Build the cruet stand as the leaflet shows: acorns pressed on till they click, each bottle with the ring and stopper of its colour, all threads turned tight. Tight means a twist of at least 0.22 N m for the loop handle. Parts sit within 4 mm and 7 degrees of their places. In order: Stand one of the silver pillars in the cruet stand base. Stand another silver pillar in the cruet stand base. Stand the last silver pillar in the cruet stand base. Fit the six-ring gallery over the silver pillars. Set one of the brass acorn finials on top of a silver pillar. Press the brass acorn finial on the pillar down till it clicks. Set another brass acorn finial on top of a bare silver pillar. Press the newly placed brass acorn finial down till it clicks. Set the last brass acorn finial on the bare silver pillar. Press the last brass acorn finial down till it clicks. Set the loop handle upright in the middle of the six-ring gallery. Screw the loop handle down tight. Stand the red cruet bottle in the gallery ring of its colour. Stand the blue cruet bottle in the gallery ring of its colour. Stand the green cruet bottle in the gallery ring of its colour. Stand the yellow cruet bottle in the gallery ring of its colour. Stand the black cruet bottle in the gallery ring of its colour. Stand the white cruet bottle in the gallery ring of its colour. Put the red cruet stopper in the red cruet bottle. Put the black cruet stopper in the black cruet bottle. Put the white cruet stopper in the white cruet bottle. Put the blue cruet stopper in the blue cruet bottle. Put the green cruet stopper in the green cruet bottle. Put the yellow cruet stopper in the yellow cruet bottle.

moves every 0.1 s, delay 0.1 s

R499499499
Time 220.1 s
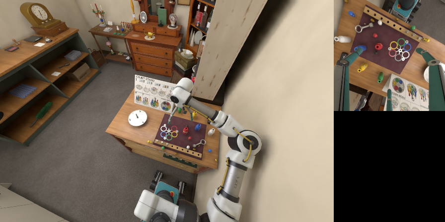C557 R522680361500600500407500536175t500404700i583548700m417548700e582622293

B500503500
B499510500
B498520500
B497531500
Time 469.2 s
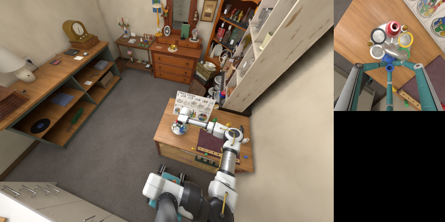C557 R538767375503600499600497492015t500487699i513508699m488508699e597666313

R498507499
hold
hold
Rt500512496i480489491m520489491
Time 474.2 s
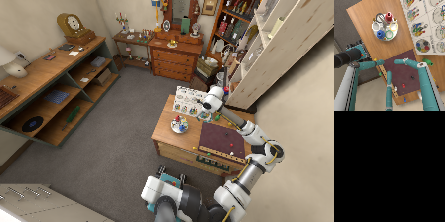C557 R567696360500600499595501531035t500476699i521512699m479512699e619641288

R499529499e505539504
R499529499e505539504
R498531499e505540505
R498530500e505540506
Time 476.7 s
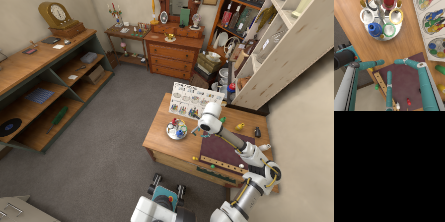C557 R557692331501600500595499531035t500476699i521512699m479512699e616652268

B531467500
B538459501
B540457501
R502499498500500501500 B538460500
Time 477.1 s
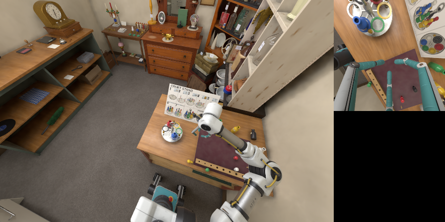C557 R558693330500600500595500531035t500476699i521512699m479512699e616652266

B532467500
R495498500 B522478500
B510491500
hold
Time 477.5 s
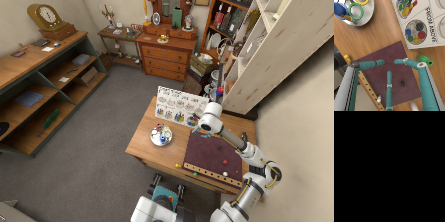C557 R554693331499600500595501531035t500476699i521512699m479512699e610652269

hold
hold
hold
hold
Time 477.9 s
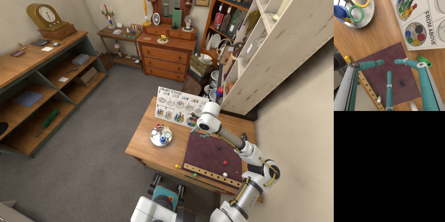C557 R556693331500600500595500531035t500476699i521512699m479512699e614652268

hold
hold
hold
hold
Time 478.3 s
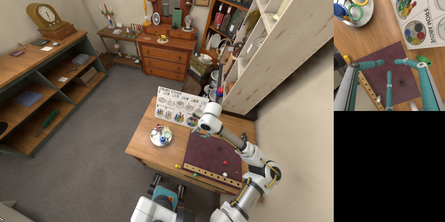C557 R556693331500600500595500531035t500476699i521512699m479512699e614652268

hold
hold
hold
R509502509500484500500e504488494
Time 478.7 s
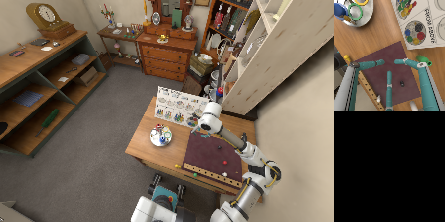C557 R556693331500600500595500531035t500476699i521512699m479512699e614652268

R520504518500468500500e505473490
R530506526500451500500e505463487
R534507529501442500500e503475491
R534507530501437500500e500492498
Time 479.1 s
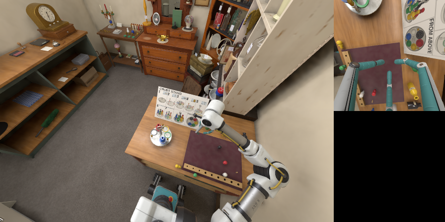C557 R566695340500600500565500576035t500476699i521512699m479512699e615643265

R533508529501435500500e498506504
R532508529500434500500e496511507
R531508527501434500500e495513510
R531509528501434500500e494511510
